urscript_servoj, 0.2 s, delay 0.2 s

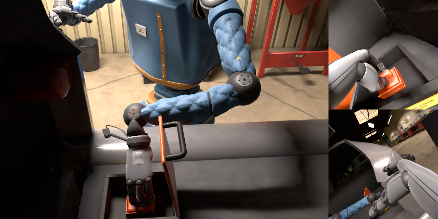R joints 32 55 -21 143 -117 29 -94, 440 -85 395, -7 99 -14, 99 9 11, 96, tips 17 -13 122, 29 106 124, 6 107 125, -18 107 121. L joints 64 47 -73 96 -164 88 -81, 618 369 65, 10 15 -98, -67 -72 -18, 10, tips 16 -35 122, 25 -61 124, 6 -62 125, -14 -64 121. Torso joints 206. Camera 927 748 705, -60 -54 -58, -66 75 -1
servoj([0.5544, 0.9648, -0.3675, 2.4984, -2.0343, 0.5124, -1.6444]) # right
rq_move(0) # right
set_thumb([0.017, -0.013, 0.122]) # right
set_index([0.029, 0.106, 0.124]) # right
set_middle([0.006, 0.107, 0.125]) # right
set_ring([-0.018, 0.107, 0.121]) # right
servoj([1.1179, 0.8265, -1.2748, 1.6683, -2.8610, 1.5278, -1.4170]) # left
rq_move(229) # left
set_thumb([0.016, -0.035, 0.122]) # left
set_index([0.025, -0.061, 0.124]) # left
set_middle([0.006, -0.062, 0.125]) # left
set_ring([-0.014, -0.064, 0.121]) # left
set_torso([0.206])

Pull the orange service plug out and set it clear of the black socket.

servoj([0.5474, 0.9683, -0.3632, 2.5031, -2.0362, 0.5092, -1.6431]) # right
servoj([1.1790, 0.8475, -1.3301, 1.7018, -2.8194, 1.5472, -1.3921]) # left
rq_move(255) # left
set_thumb([0.022, -0.071, 0.104]) # left
set_index([0.023, -0.040, 0.115]) # left
set_middle([0.006, -0.049, 0.119]) # left
set_ring([-0.013, -0.057, 0.119]) # left
